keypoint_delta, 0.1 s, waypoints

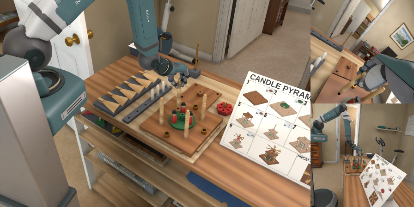R 94 682 963, 17 98 14, 81 -22 54, 6, tips 16 35 124, 24 59 125, 6 54 125. Base. Camera 843, 0 63 78, 100 1 0

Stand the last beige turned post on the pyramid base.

R499504498504498504494501498t502513495i499492497m500495498 B500500500
